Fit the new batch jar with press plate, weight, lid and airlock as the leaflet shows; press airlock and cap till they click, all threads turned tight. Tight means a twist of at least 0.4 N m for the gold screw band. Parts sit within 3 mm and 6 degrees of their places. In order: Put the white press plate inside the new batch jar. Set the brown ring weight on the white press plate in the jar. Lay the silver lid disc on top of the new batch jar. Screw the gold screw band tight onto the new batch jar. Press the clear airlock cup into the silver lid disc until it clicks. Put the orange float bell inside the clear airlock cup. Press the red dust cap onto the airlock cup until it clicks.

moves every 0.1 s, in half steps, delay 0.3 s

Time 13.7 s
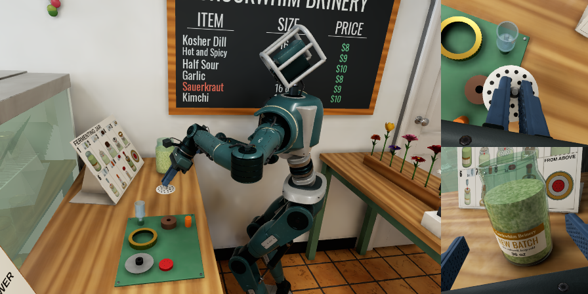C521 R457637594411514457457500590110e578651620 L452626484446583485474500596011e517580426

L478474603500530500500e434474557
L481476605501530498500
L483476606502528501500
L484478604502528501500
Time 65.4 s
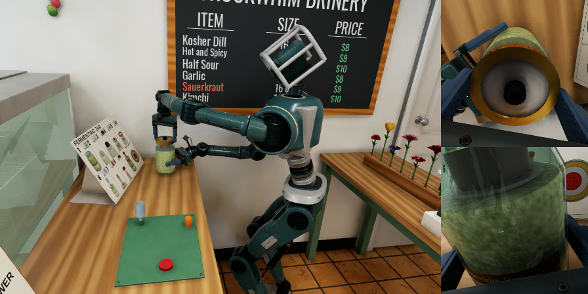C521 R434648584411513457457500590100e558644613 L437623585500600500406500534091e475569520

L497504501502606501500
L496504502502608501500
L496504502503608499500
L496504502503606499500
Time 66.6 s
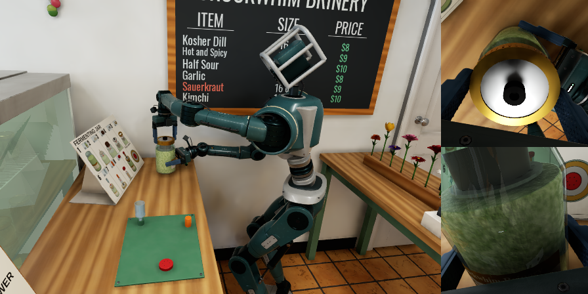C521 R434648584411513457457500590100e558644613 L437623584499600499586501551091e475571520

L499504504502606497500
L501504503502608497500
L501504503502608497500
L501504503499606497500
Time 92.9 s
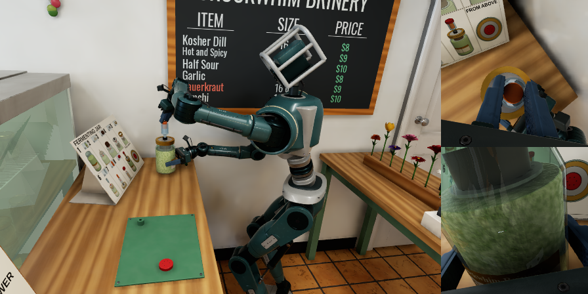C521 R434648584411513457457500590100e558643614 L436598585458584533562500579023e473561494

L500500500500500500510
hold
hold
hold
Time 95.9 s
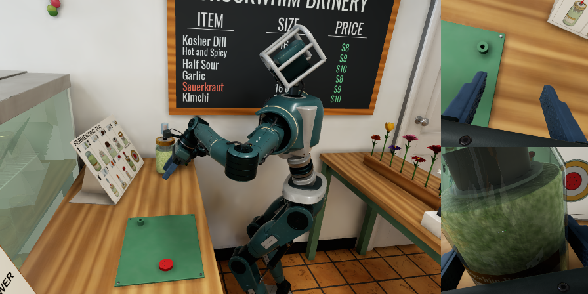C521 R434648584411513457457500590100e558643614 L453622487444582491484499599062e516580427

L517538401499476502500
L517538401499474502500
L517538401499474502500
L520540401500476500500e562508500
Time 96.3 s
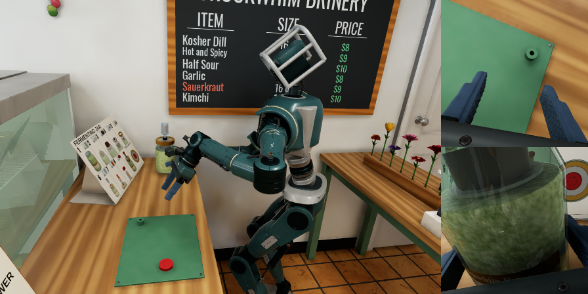C521 R434648584411513457457500590100e558644614 L457631465446582481466500594062e535585421

L520540401500476500500e555512503
L518540404497476501500
L517538408497476501500
L517536416500478500500
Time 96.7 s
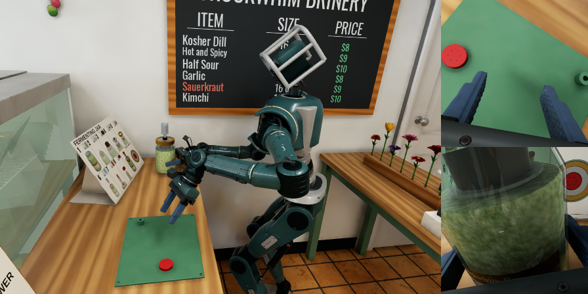C521 R434648584411513457457500590100e558644614 L461639444450582471449499586062e550587420

L512528434500484500500
L509520458499490502500e509510504
L503510481499494502500
hold
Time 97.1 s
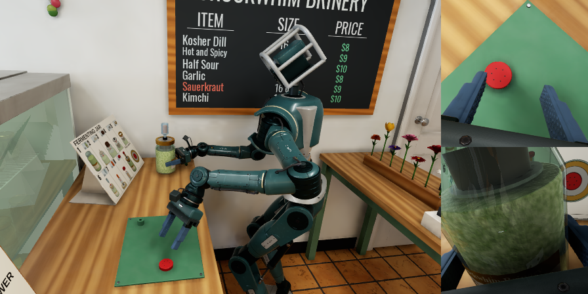C521 R434648584411513457457500590100e558643614 L465648424456582463435499576062e558587420

hold
L499500502
L497502501
L495512497
L490524493
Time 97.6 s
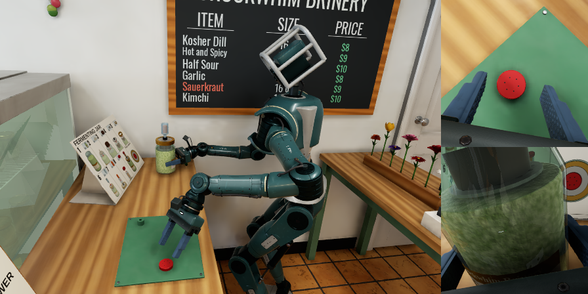C521 R434648584411513457457500590100e558644614 L466650420457581461432499574062e560589421

L487536491
L488544492
L493540496
L498530499
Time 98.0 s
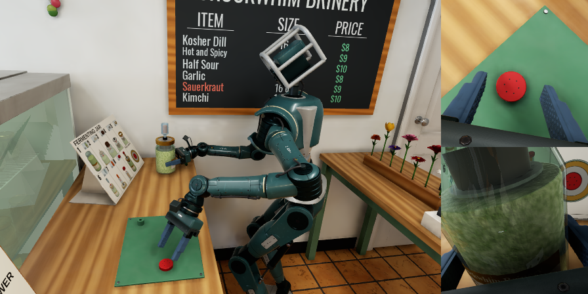C521 R434648584411513457457500590100e558644614 L464652420457581461432499574062e558589420

L500516500
hold
hold
L500500500500500500460
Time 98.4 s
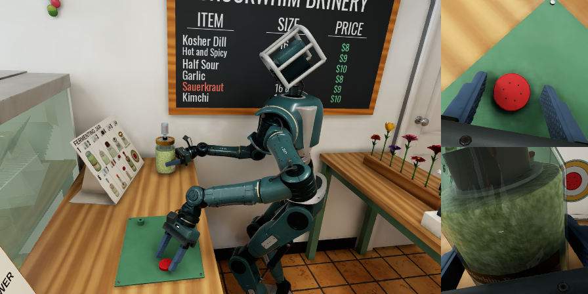C521 R434648584411513457457500590100e558644614 L463660418457581461432500574062e554589420

L500500500500500500460
L500500500500500500460
L500500500500500500460
L498500499500500500460
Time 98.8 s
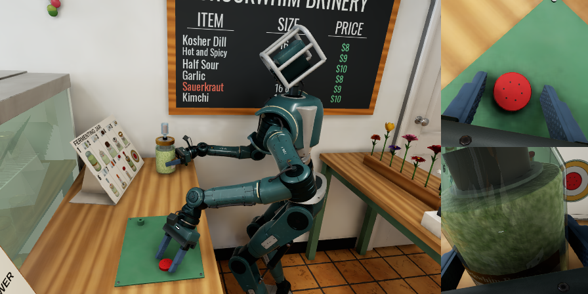C521 R434648584411513457457500590100e558644614 L463661418457581461432499574055e554590420

L498500499500500500490
L499500502500500500490
L499500502500500500490
L500500500
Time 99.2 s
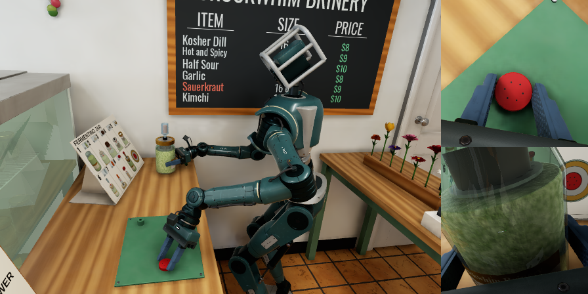C521 R434648584411513457457500590100e558644614 L463661418456581461432499574041e554590420

hold
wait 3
L498482503499502497500
L496462509500506500500e512496500
L495444530500512500500e516498501
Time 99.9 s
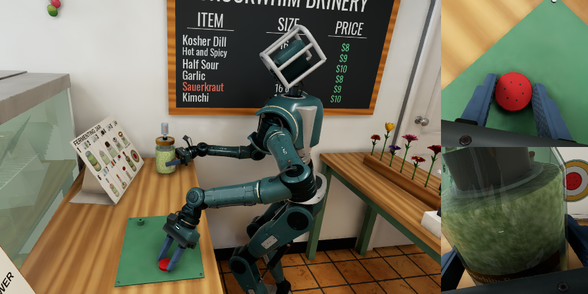C521 R434648584411513457457500590100e558644614 L463661418456581461432499574041e554590420

L491432549500518500500
L488430569500522500500
L487436582500524500500
L484440590500524500500
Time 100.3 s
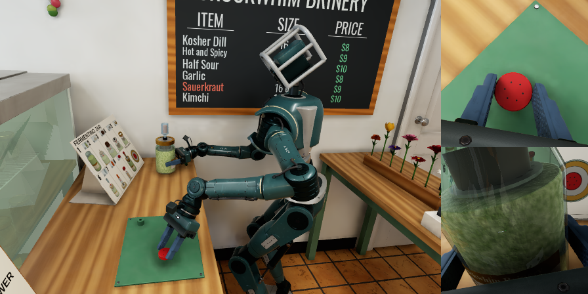C521 R434648584411513457457500590100e558643614 L462651423454581464437499578041e556589420

L485446593501524498500e466496497
L485450593500524500500e454500501
L482450596500524500500e448500499
L484454597500524500500
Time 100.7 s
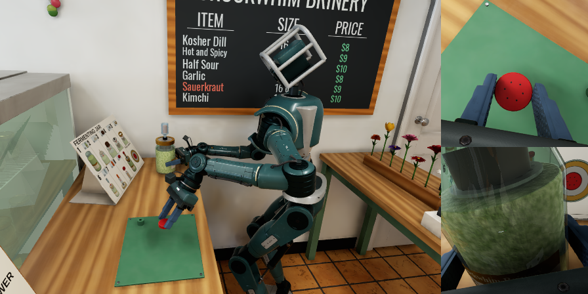C521 R434649584411513457457500590100e558643614 L459637441448581472452499588041e554586420

L486456598500524500500
L486458598500524500500
L484458602500526500500
L484460602501526498500
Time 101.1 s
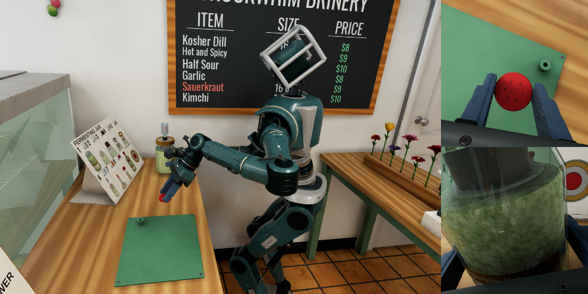C521 R434649584411513457457500590100e558643614 L456626462444581482469500595041e543585420

L485460600501524498500
L485462600500524500500
L484464602500524500500
L485466603502524501500
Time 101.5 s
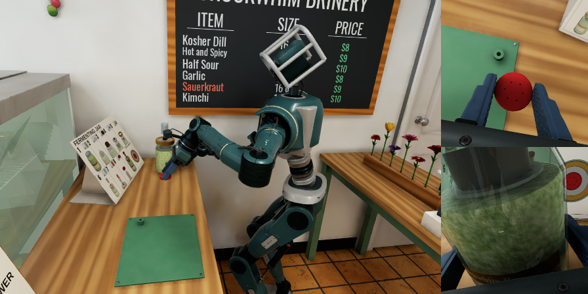C521 R434649584411513457457500590100e558643614 L453617484442581493487500599041e525582423

L485466603502524501500
L485466603500524500500e426466562
L485468603500524500500e433462566
L487470604502524501500
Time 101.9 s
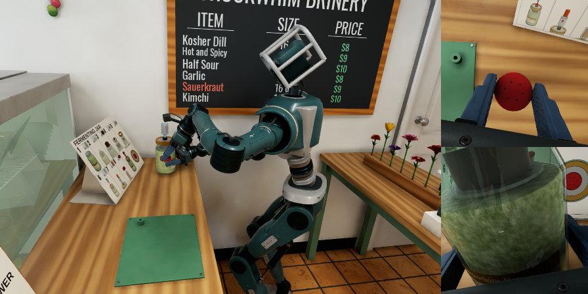C521 R434649584411513457457500590100e558643614 L449608509442581505508500600041e502575435

L487472604502524501500
L486474606500524500500
L486476606500524500500
L486476606500526500500e462474576
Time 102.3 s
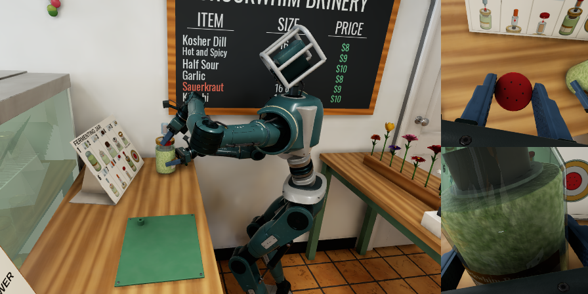C521 R434649584411513457457500590100e558644614 L446602529443581514523500597041e491569446

L486478606502526501500e468476577
L486480608502524501500e472482580
L487488607503524499500e475488582
L486494601502524501500
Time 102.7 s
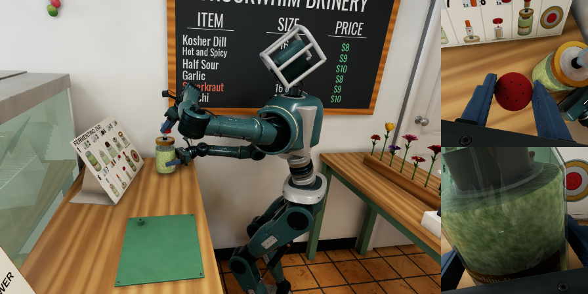C521 R434649584411513457457500590100e558644614 L443596552447581523541501591041e481563463

L487500592502522501500
L492506571500516500500
L494510546500510500500
L496506521
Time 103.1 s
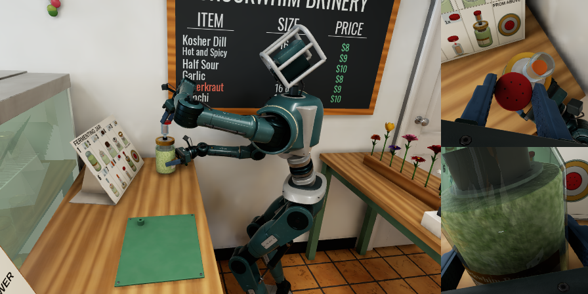C521 R434649584411513457457500590100e558643613 L440594574452581533556500583041e475560480

L497502505
hold
hold
hold
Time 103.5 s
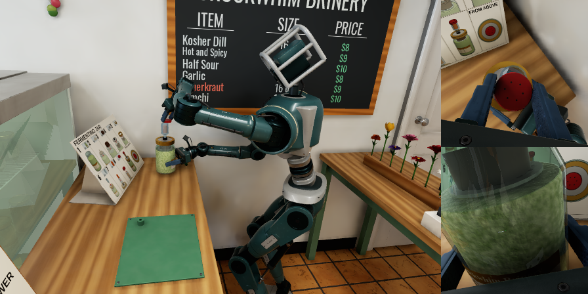C521 R434649584411513457457500590100e558643613 L439595583454581536561500579041e473561489

hold
hold
L498502499
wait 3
L493506507508500510500
L487510513513500516500
L488514511511500512500
L491514506
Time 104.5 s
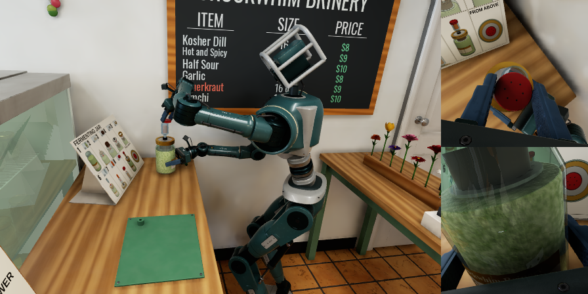C521 R434649584411513457457500590100e558643613 L439596583451579538561500579041e473562488

L494512506
L491506506498500499500
L494506506496502495500
L496508502494500491500
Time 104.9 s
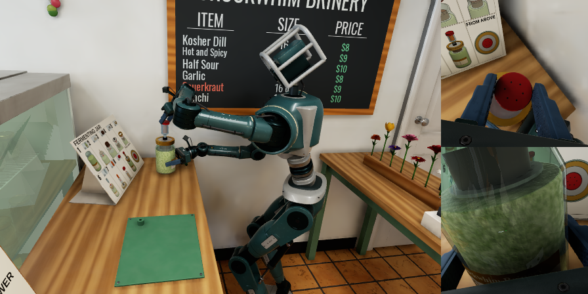C521 R434649584411513457457500590100e558643614 L437598585447574541561500579041e473564488

L499508502492500490500
L500508500492500490500
L500504500494500494500
hold
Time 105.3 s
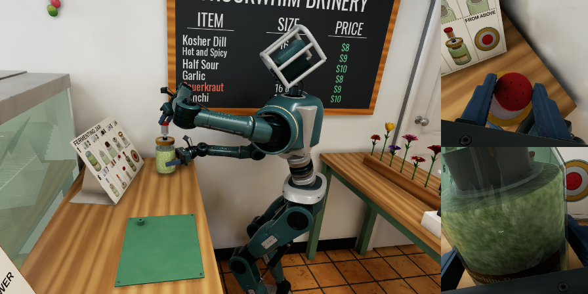C521 R434649584411513457457500590100e558643614 L436599585451578539561499579041e473564490

hold
L500508500
L500514500
L500518500
L500522500
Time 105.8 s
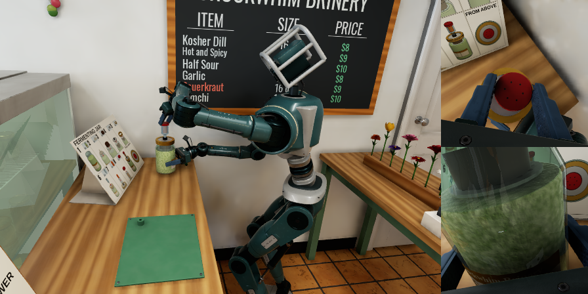C521 R434649584411513457457500590100e558643614 L436600585454581536562500579041e473564492

L500524500
L500528500
hold
hold
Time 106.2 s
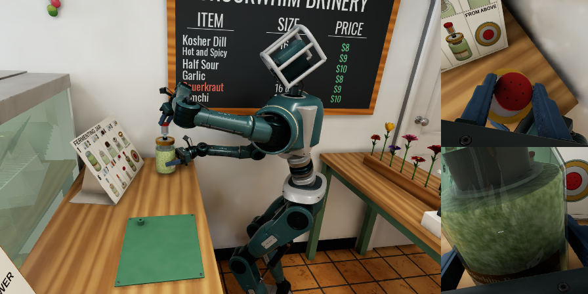C521 R434649584411513457457500590100e558643613 L436600585453580537561500579041e473564491

hold
L500520500
L500514500
L500506500
L500500500
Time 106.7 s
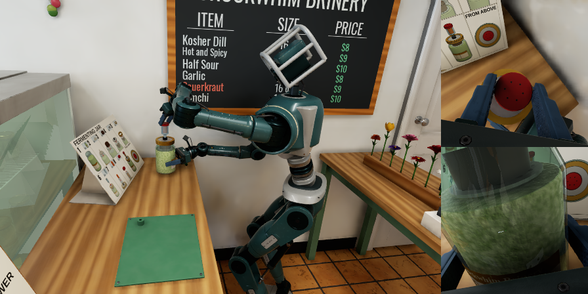C521 R434649584411513457457500590100e558643614 L436600585452579537562500579041e473564491

L500496500
hold
L500494500
hold
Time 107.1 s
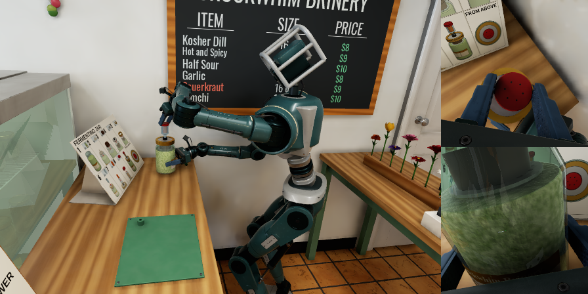C521 R434649584411513457457500590100e558643614 L436600585454581536562500579041e473564491

hold
L500498500
R501504503501500498510 L500500500500500500519
hold
R499502502
hold
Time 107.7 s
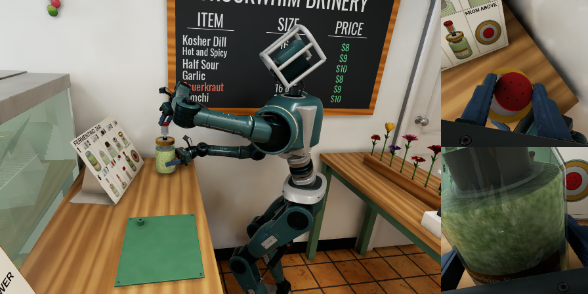C521 R434649584411513457457500590100e558643614 L436600585454581536562500579041e473564492

hold
hold
R502498501
R514496507 L505492496
R532496516 L513480492
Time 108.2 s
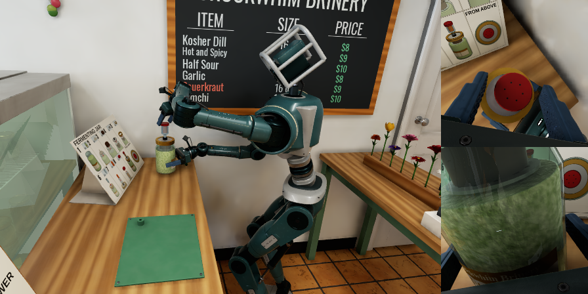C521 R434649584411514457457500590110e558643614 L436600585454581536562500579060e473564492

R550494523 L520464484e507478483
R559490527 L525456480e509474479
R562488529 L526454479e509476479
R561490531 L525456480
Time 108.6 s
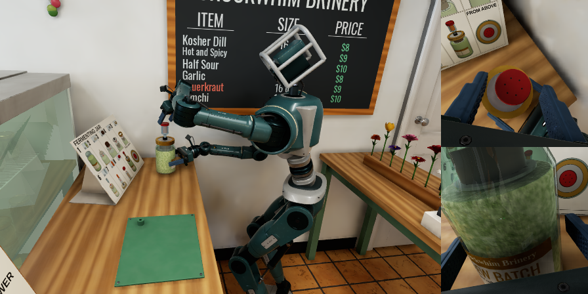C521 R440648587411514457457500590110e564646616 L439596584454581536562500579060e473561490

R548492525 L520466484
R535494516 L513476487
R519496508 L506488494
hold
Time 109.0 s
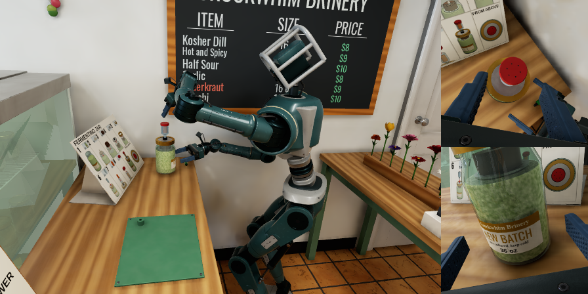C521 R452646593411514457457500590110e574650620 L443587580454581536562500579060e475558487

hold
hold
hold
hold
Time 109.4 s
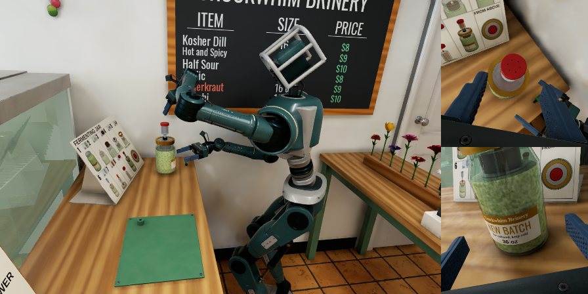C521 R455645595411514457457500590110e578651622 L445585579454581536562500579060e475556485

L500500500
hold
hold
hold
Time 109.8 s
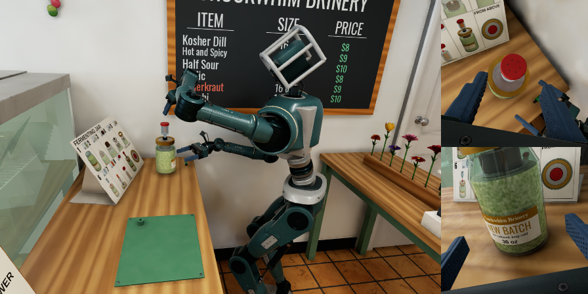C521 R455645594411514457457500590110e578650622 L445585579454581536562500579060e475556486

hold
hold
hold
hold
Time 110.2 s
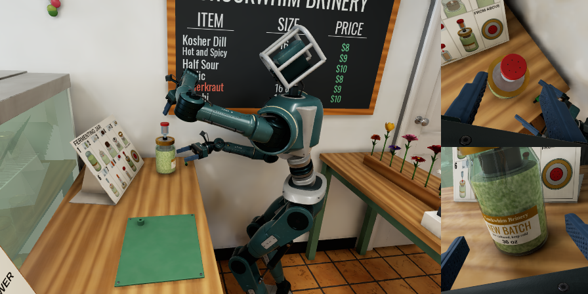C521 R455645594411514457457500590110e578650622 L445585579454581536562500579060e475556486

done
